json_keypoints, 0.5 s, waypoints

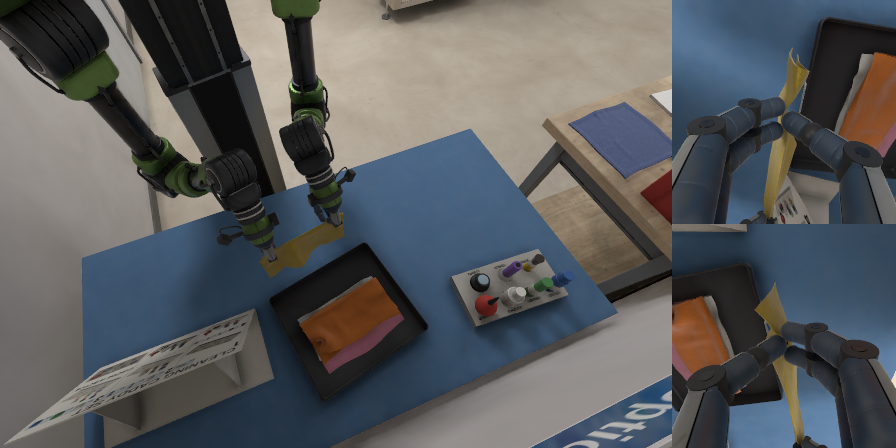R 423 -79 1022, 0 0 -100, -100 6 0, 0, tips 0 -7 143, 12 6 145, -12 7 145. L 423 86 1023, 0 0 -100, 100 7 0, 0, tips 0 7 143, 12 -8 145, -12 -7 145. Base. Camera 786 -84 1738, -42 22 -88, 51 86 -3
{"right": {"points": [422.9, -79.1, 1142.2, 432.9, -80.0, 1022.2, 413.0, -78.8, 1022.2], "thumb": [0.0, -6.7, 143.1], "index": [11.5, 6.2, 144.8], "middle": [-11.5, 6.7, 145.1]}, "left": {"points": [423.2, 86.5, 1142.7, 432.6, 87.1, 1022.6, 412.7, 85.7, 1022.7], "thumb": [0.0, 7.4, 143.0], "index": [11.5, -7.6, 145.0], "middle": [-11.5, -7.2, 145.1]}, "base": [0.0, 0.0, 0.000]}

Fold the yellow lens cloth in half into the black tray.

{"right": {"points": [465.1, -76.1, 1141.6, 477.7, -76.8, 1021.8, 457.4, -75.5, 1021.4], "thumb": [0.0, -3.8, 141.9], "index": [11.5, 3.6, 143.7], "middle": [-11.5, 3.9, 144.1]}, "left": {"points": [465.7, 89.0, 1142.5, 477.5, 89.9, 1022.7, 457.6, 88.5, 1022.4], "thumb": [0.0, 5.2, 142.0], "index": [11.5, -5.5, 144.2], "middle": [-11.5, -4.1, 143.9]}}
